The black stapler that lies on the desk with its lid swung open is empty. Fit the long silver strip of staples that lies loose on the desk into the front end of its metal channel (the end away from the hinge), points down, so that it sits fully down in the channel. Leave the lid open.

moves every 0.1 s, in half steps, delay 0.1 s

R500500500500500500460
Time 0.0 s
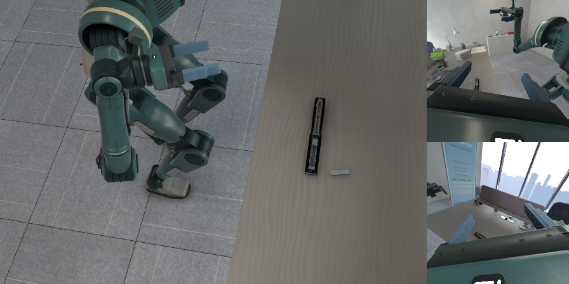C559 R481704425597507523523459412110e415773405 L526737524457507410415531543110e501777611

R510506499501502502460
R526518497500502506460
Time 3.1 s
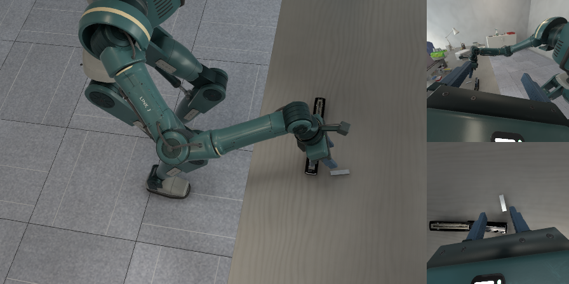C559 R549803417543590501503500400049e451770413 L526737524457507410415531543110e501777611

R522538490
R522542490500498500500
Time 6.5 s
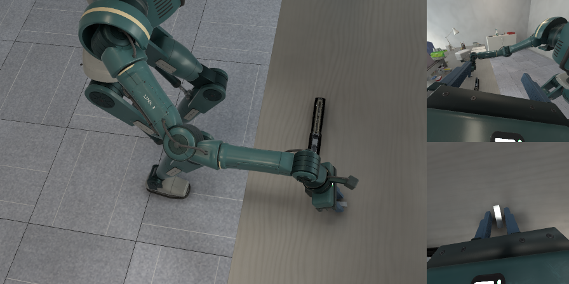C559 R552819391543590495488500401028e455769415 L526737524457507410415531543110e501777611

R500500500500500500482
hold
hold
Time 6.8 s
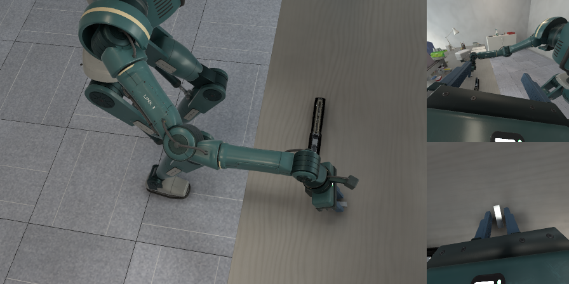C559 R552819391543590495488500401023e455769415 L526737524457507410415531543110e501777611

hold
hold
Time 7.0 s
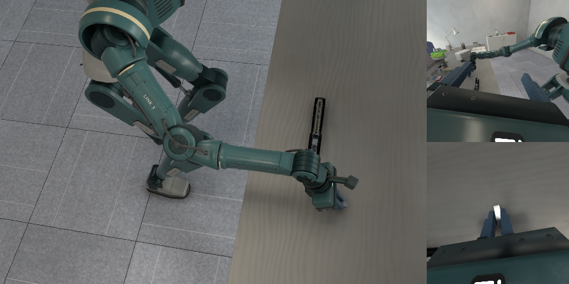C559 R552819391543590495488500401013e455769415 L526737524457507410415531543110e501777611

hold
R501494502
R499484502
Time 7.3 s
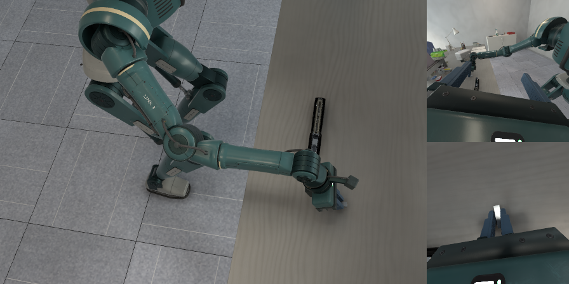C559 R552819391543590495488500401012e455769415 L526737524457507410415531543110e501777611

R498468507498510501500e496500499
R495456514499524502500
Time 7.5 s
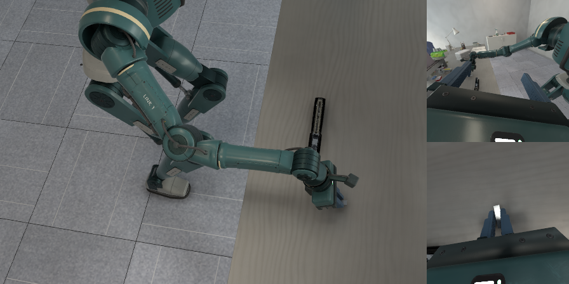C559 R551817391543590494487500401012e455769415 L526737524457507410415531543110e501777611

R493454527501540502500
R489458536501556502500
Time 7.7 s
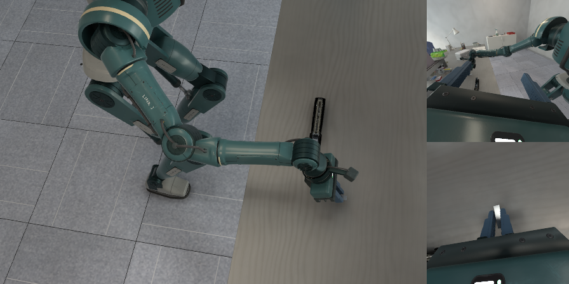C559 R551812393542590489476499403012e455769415 L526737524457507410415531543110e501777611

R485466545499564504500
R486474547500566506500
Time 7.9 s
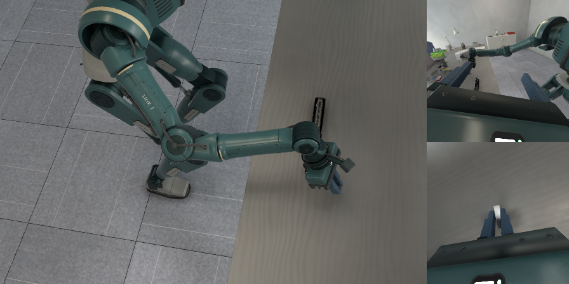C559 R550808397539590482461499408012e454769415 L526737524457507410415531543110e501777611

R484480550502566506500
R484486550503566503500e533484516
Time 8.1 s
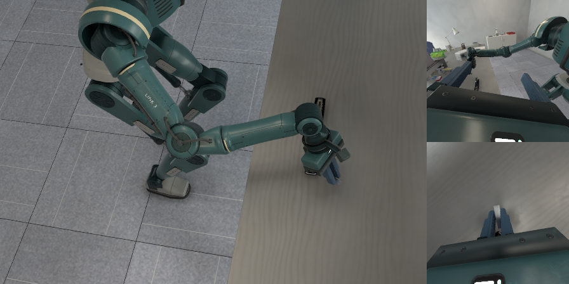C559 R548805403529591471435497424012e457770417 L526737524457507410415531543110e501777611

R483492552503566503500e534470510
R483496552503566503500e537468513
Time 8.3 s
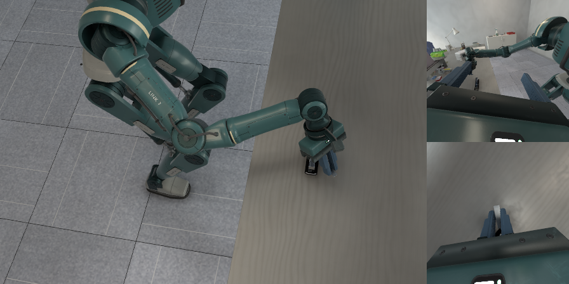C559 R546803408521592466418497443012e460768419 L526737524457507410415531543110e501777611

R482500555503566505500e540466518
R481504553503566505500e537468521
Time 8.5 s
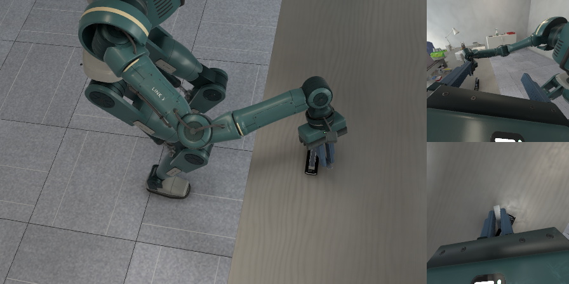C559 R544803414510592463407496464012e464765420 L526737524457507410415531543110e501777611

R482506550505562503500e535472522
R485510545504554501500e528480519
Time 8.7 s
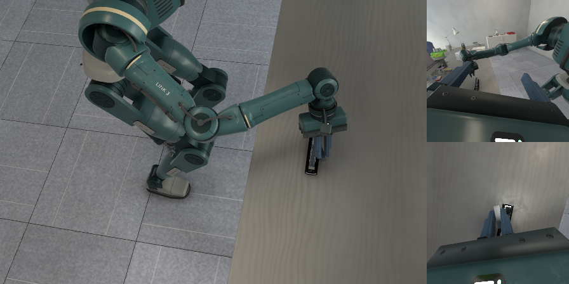C559 R542803420500593462401495488012e468761422 L526737524457507410415531543110e501777611

R487510537502544501500e521484517
R491512529502532501500e516490514
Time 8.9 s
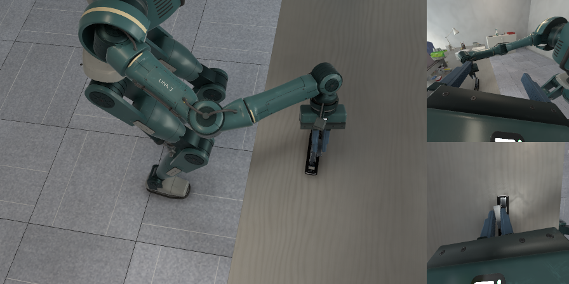C559 R541804425492593464400495507012e471759424 L526737524457507410415531543110e501777611

R493512521502522501500
R496510516502512499500
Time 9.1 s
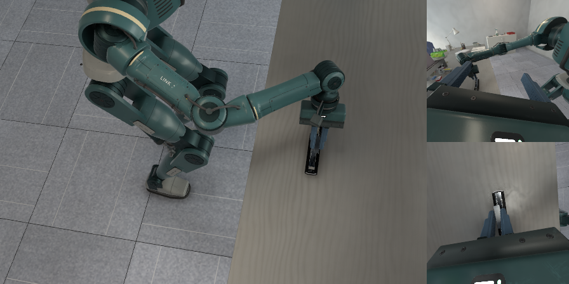C559 R540806427488593465402494518012e473758426 L526737524457507410415531543110e501777611

R498508509502506499500
R499504502
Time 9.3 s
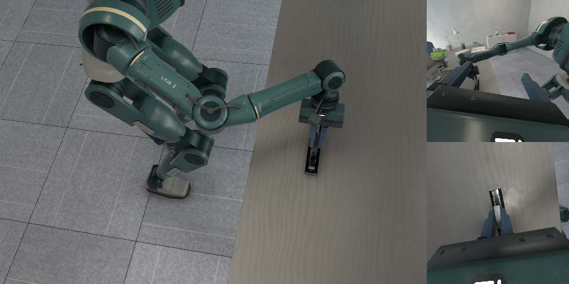C559 R539806429487593466402494521012e474758427 L526737524457507410415531543110e501777611

hold
hold
R498500492
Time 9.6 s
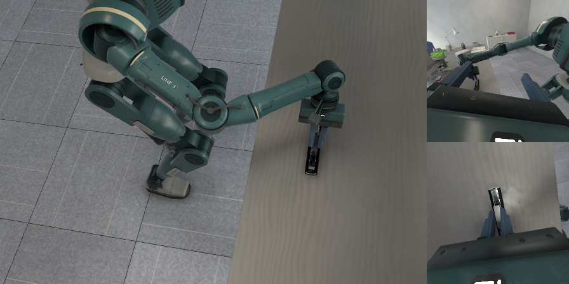C559 R539807429487593467403494522012e474759427 L526737524457507410415531543110e501777611

R496500485
R492502477
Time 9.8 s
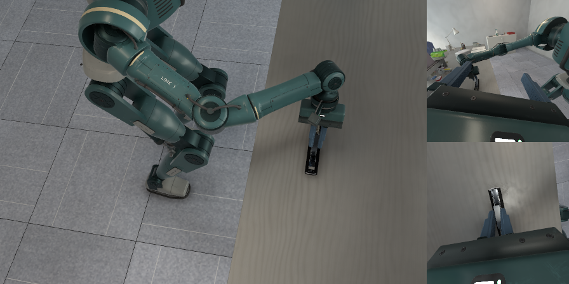C559 R539807428487593467403494522012e473759426 L526737524457507410415531543110e501777611

R491502475501498502500
R493504475
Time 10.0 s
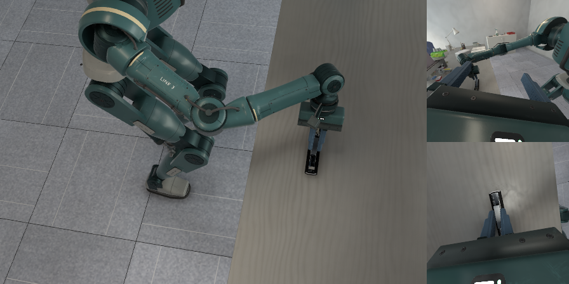C559 R538807426487593467403494522012e472759425 L526737524457507410415531543110e501777611

R493508475501498502500
R495510481
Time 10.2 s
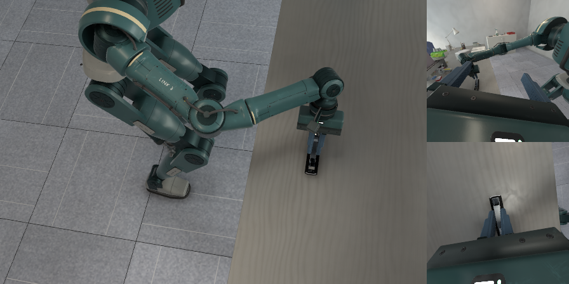C559 R537807423486593467402493521012e471759424 L526737524457507410415531543110e501777611

R497510488
R499510496
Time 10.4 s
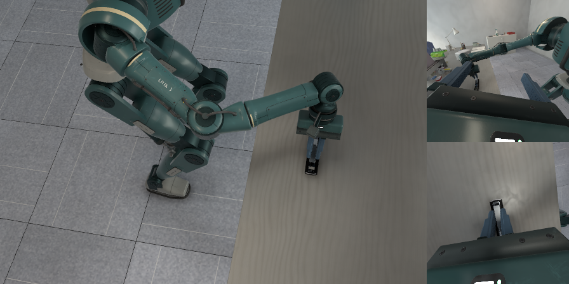C559 R537808421486593467402492520012e471759423 L526737524457507410415531543110e501777611

R499512498
R500510500
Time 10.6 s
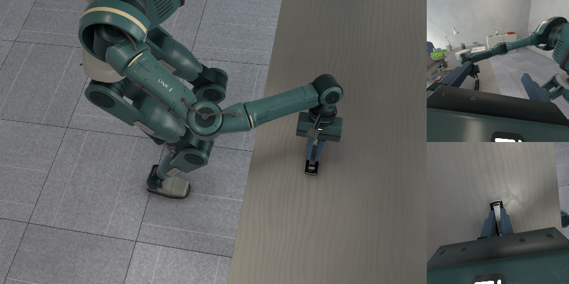C559 R537809420486593467402492520012e470759423 L526737524457507410415531543110e501777611

R500508500
R502504499
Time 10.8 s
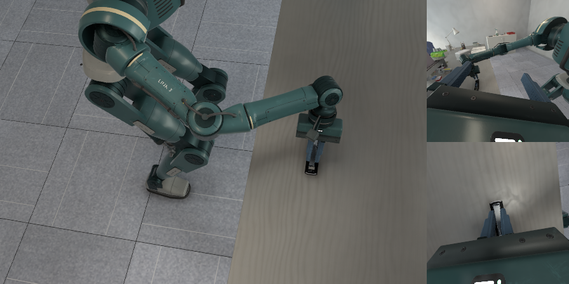C559 R537811420486593467402492520012e470760423 L526737524457507410415531543110e501777611

R504504499
R504504499
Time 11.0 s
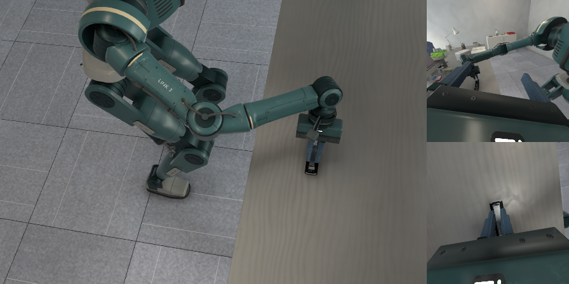C559 R537811420486593467402492520012e470760423 L526737524457507410415531543110e501777611

R501504498
R500504500
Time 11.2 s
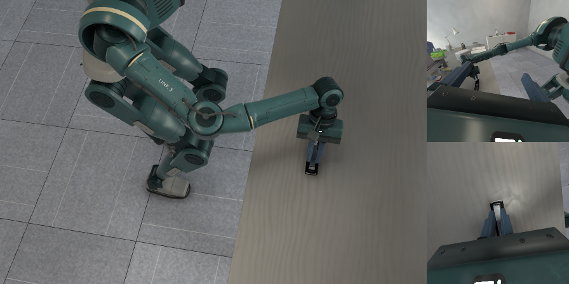C559 R537812420486593467402492520012e471760424 L526737524457507410415531543110e501777611

R498506501
hold
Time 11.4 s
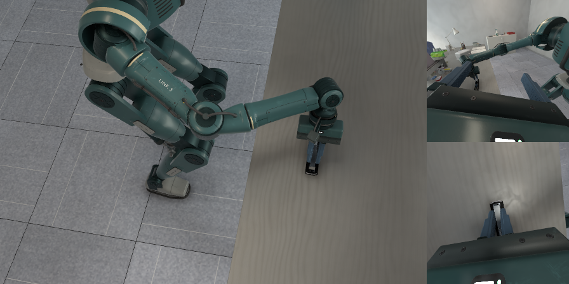C559 R537812420486593467402492520012e471760424 L526737524457507410415531543110e501777611

hold
R498502501500500500512
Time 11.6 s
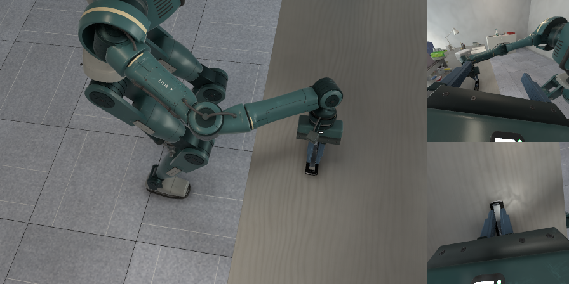C559 R537812420486593467402493520012e470760423 L526737524457507410415531543110e501777611

hold
hold
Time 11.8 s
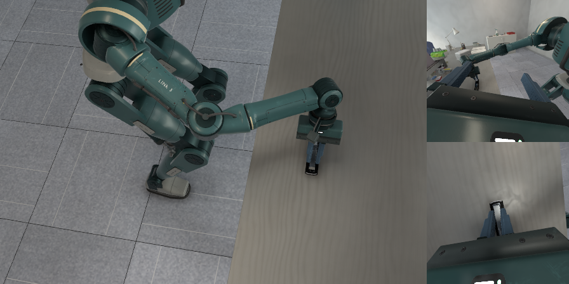C559 R537812420486593467402493520017e470760423 L526737524457507410415531543110e501777611

hold
R502498499500500500516
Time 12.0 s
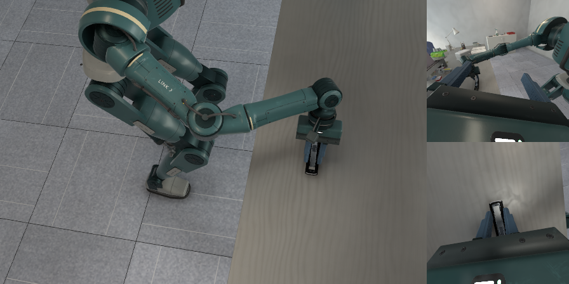C559 R537813420486593467402493520024e470760423 L526737524457507410415531543110e501777611

R502490499
R500480500500500500540
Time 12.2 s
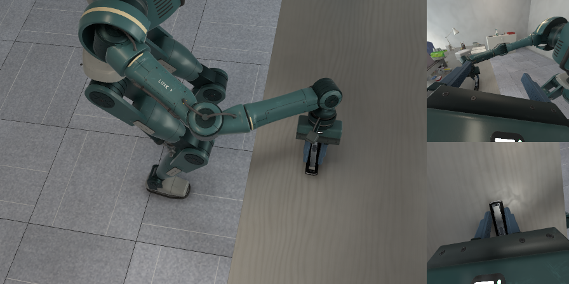C559 R537813420486593467402493520029e470760423 L526737524457507410415531543110e501777611

R499466504498500501540
R502452508498500499540
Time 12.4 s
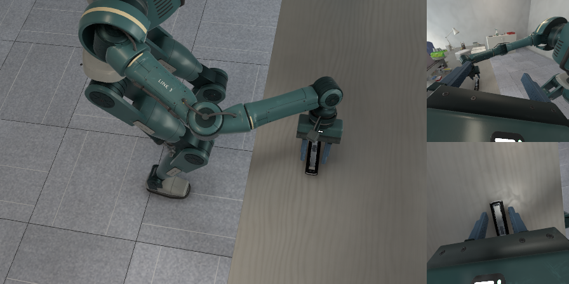C559 R537810420486593467402493520049e470759423 L526737524457507410415531543110e501777611

R505440517495502497532e507468496
R505430528493504496500e514450496
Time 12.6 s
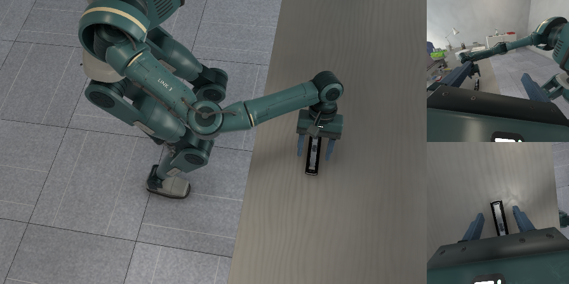C559 R537807421486593466402493520063e471758423 L526737524457507410415531543110e501777611

R508428537493502496500e517446502
R509434541493502496500e519446507
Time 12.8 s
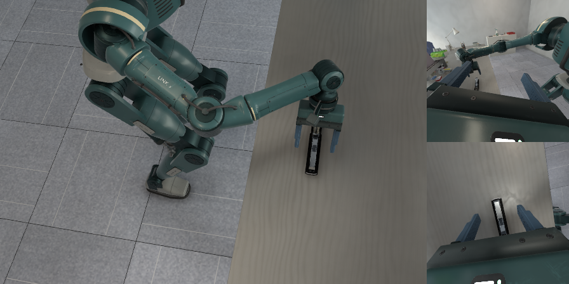C559 R537800423487593464402495521081e472752422 L526737524457507410415531543110e501777611

R509444541493502496500e518452512
R507454535495502497500e516458512
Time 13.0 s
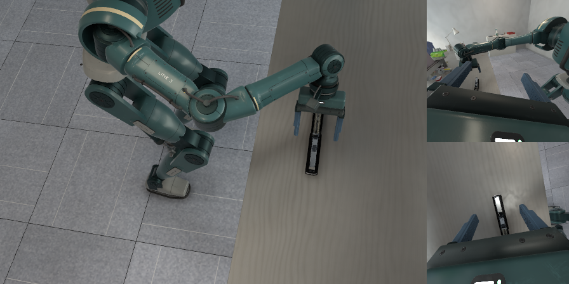C559 R539790428489591461403498522090e474746423 L526737524457507410415531543110e501777611

R506468529e516468514
R505480519e509478510
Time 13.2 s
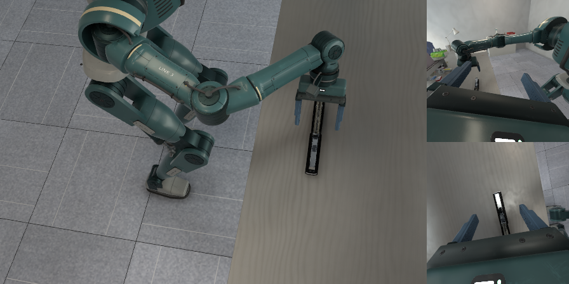C559 R539786431490591459403500523090e476742424 L526737524457507410415531543110e501777611

R503490510e506492507
R501498502e500496500
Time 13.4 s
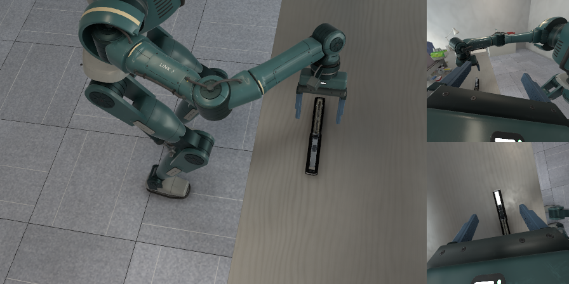C559 R540783435490591459403500523090e477739425 L526737524457507410415531543110e501777611

R500502500500500500500
hold
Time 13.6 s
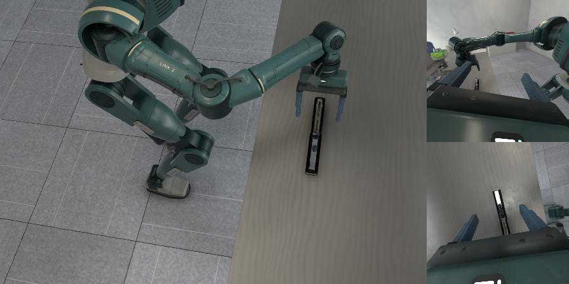C559 R540782435490591459403500523090e477739426 L526737524457507410415531543110e501777611

R500498500
hold
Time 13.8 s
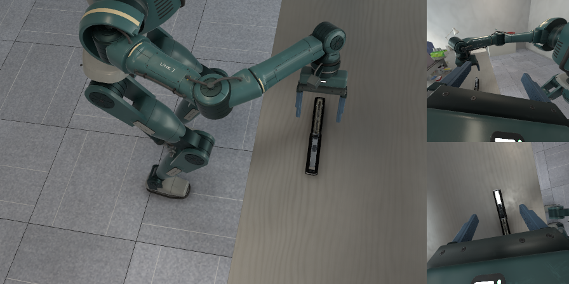C559 R540782435490591459403500523090e477739426 L526737524457507410415531543110e501777611

hold
hold
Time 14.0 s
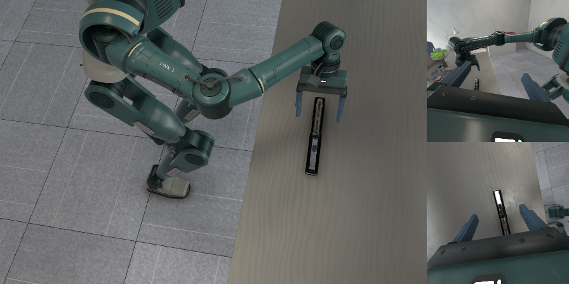C559 R540782435490591459403500523090e477739426 L526737524457507410415531543110e501777611

hold
hold
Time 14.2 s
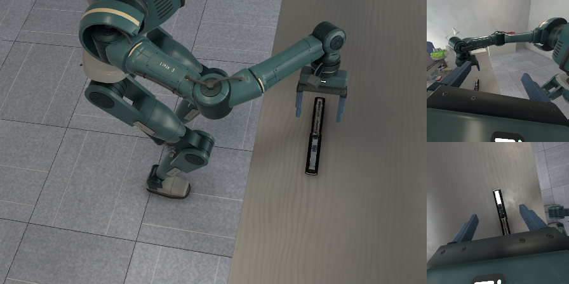C559 R540782435490591459403500523090e477739426 L526737524457507410415531543110e501777611

hold
hold
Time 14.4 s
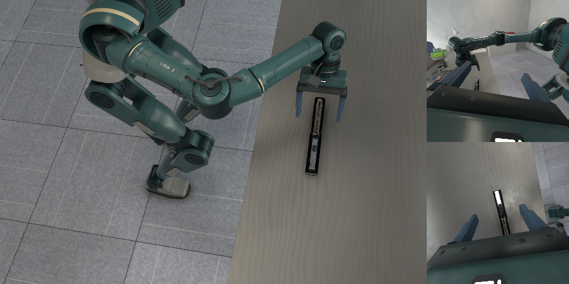C559 R540782435490591459403500523090e477739426 L526737524457507410415531543110e501777611

hold
hold
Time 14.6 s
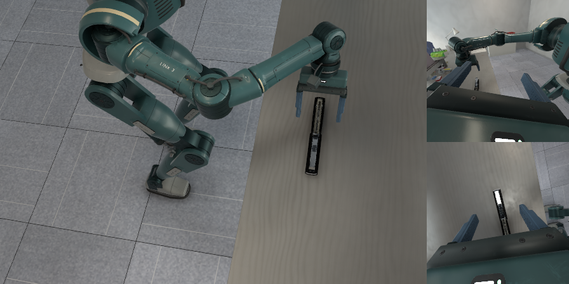C559 R540782435490591459403500523090e477739426 L526737524457507410415531543110e501777611

done
